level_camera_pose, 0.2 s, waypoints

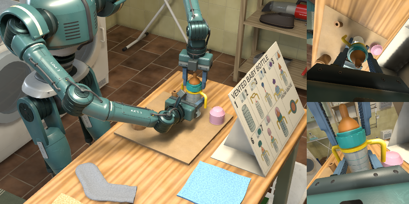R 152 992 1525, 57 7 82, 82 0 -57, 56. L 147 926 1518, 0 100 0, 94 0 -35, 57. Base. Camera 1951, 0 55 83, 100 0 0
R538748631557507582582500443056 L537732630500600500594500465057 B500500500

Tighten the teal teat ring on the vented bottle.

R538748631557507582582501443047 L537732630499600500566500425051
